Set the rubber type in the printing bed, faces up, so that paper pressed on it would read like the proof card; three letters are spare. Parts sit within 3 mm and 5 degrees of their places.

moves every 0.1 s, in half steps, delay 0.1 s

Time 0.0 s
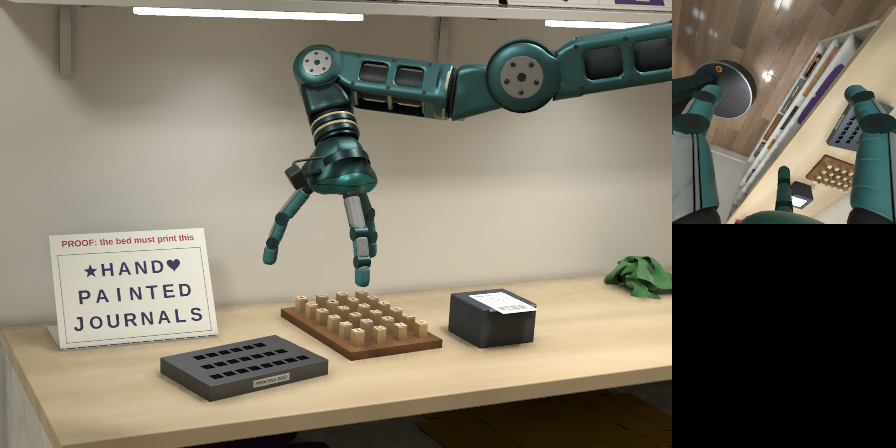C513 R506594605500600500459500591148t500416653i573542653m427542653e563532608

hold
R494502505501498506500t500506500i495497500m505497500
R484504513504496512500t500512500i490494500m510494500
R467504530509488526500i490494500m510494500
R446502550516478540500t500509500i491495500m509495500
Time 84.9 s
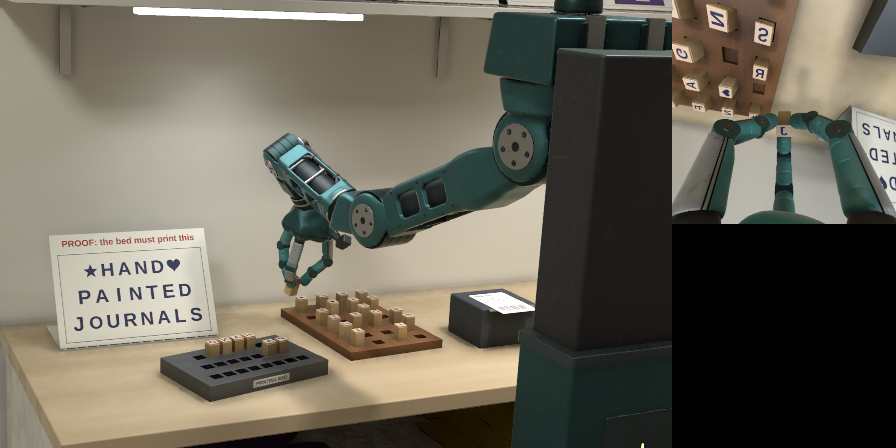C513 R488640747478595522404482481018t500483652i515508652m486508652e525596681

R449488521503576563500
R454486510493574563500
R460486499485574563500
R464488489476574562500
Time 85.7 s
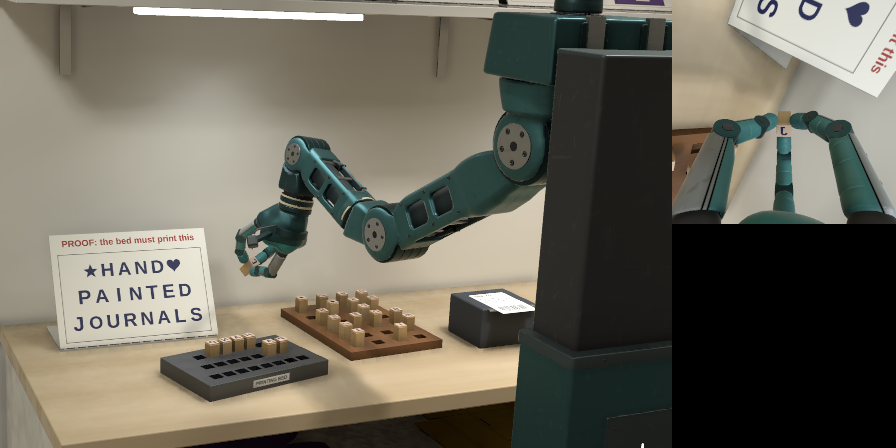C513 R470634748452571551481435573018t500483652i515508652m486508652e531602681

R501490425432562535500
R511492410426558529500
R528496397423556519500
R547500391425554509500
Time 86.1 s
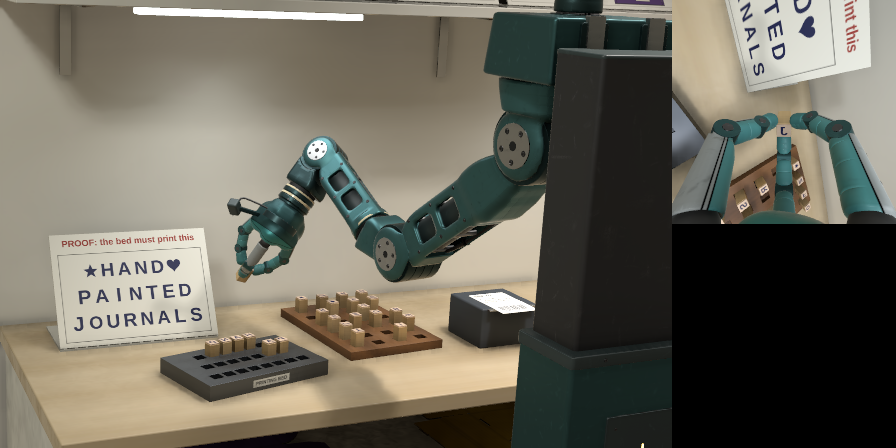C513 R470632732453581536533478592018t500483652i515508652m486508652e536610678

R562508390435554499500
R573518395444556490500
R577526400452562481500
R574528408460568477500
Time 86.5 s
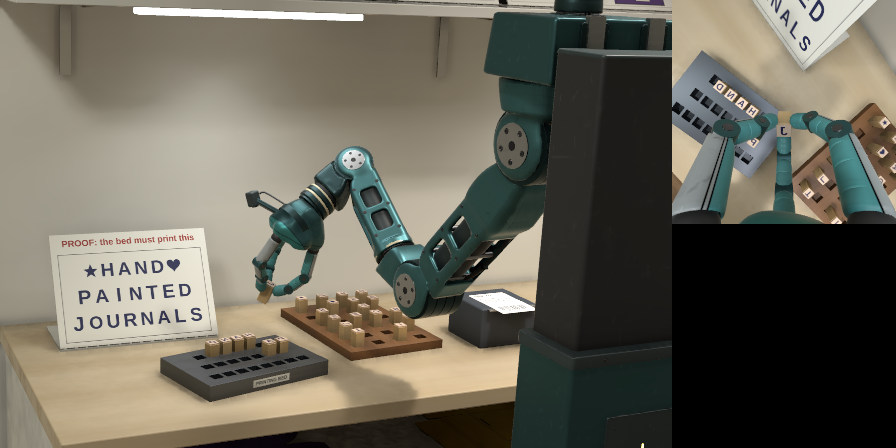C513 R482634708463592512568519571018t500483652i515508652m486508652e545622668

R558524424469568481500
R539518444478560487500
R520516465486542492500
R509514484492522497500
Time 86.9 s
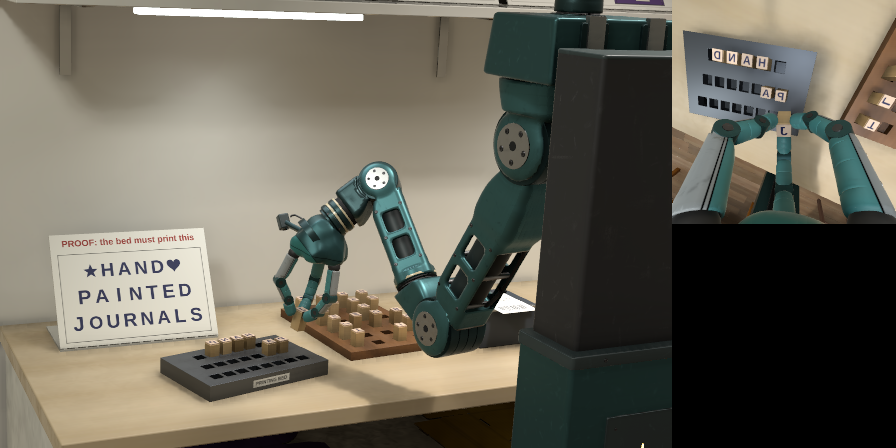C513 R495639692479598503594520526018t500483652i515508652m486508652e551632655

R503512495497508498500
R501510498
R498506499500500500500
hold
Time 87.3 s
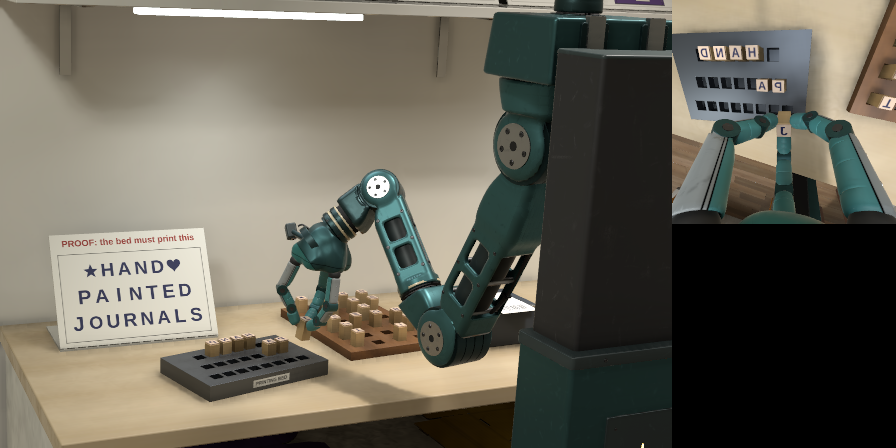C513 R496642690481598502597519516018t500483652i515508652m486508652e553633652

R500500500
hold
hold
R500508500499500502500
R500516500
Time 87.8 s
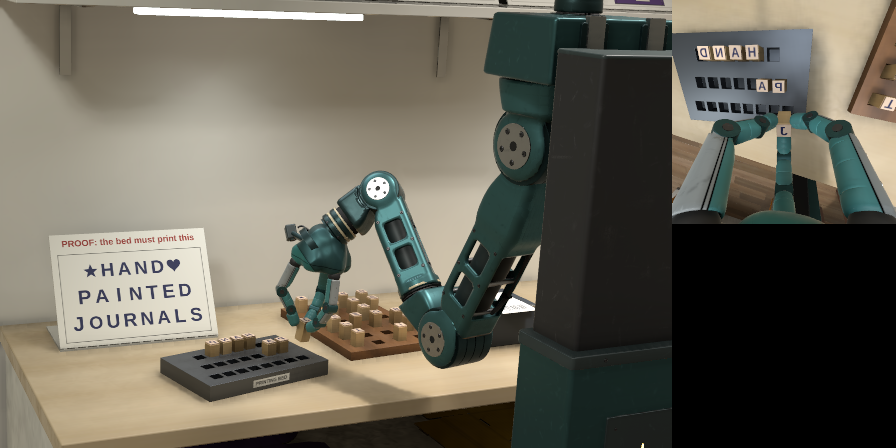C513 R496642689480598502597519516018t500483652i515508652m486508652e553634652

R500522500499502502500
R500524500
R500524500i494495497m506496497
R500518500i494495497
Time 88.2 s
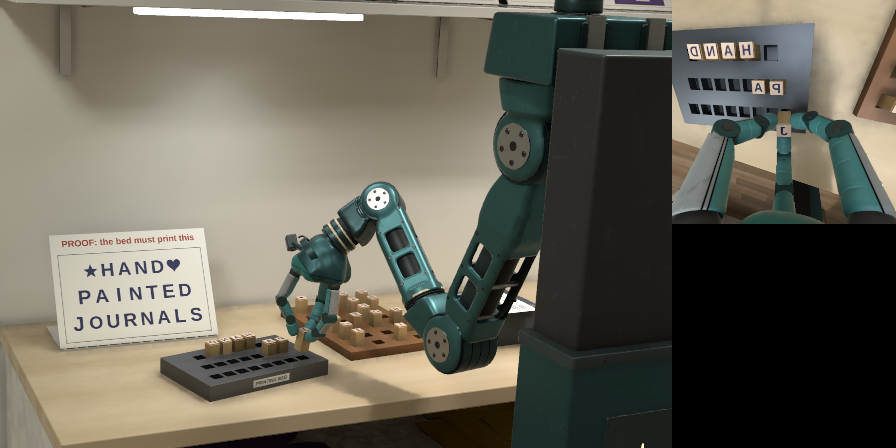C513 R496647689479598501597520515018t500483652i515508652m486508652e555635649

R503512500i494495497
R506508499i494495496
R506504499i494495496
R504504501i494495497
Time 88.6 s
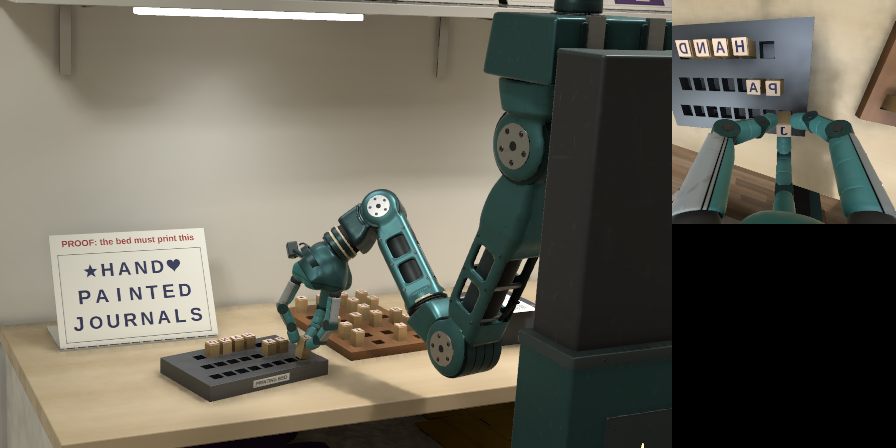C513 R497649689479598501597520515018t500483652i515509652m486508652e556636648

R502506501500500497500t500506497i494495497
R497506500500500493500i494495497
R497504500t500505498i495495498m505497498
R500502500500500497500t500504498i496496498m503498498
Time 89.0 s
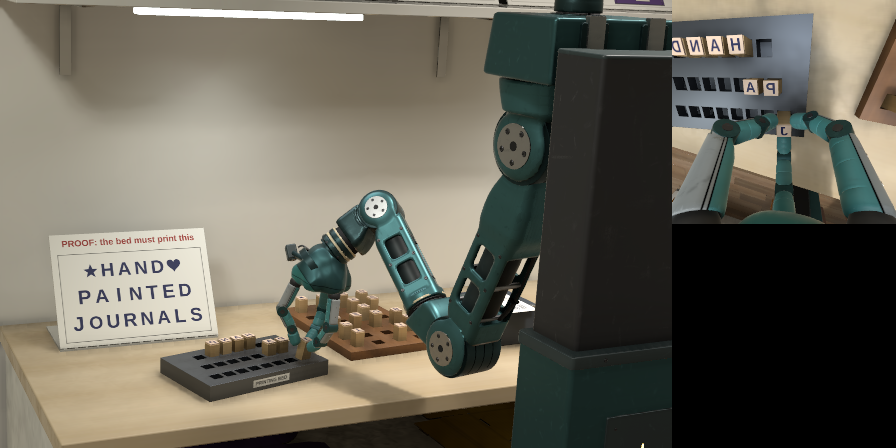C513 R497650689481598501597518515018t500483652i515509652m486508652e556636648

Ri496496498
Ri496496497
R498500499i496496498
R496504499499500492500i496496498
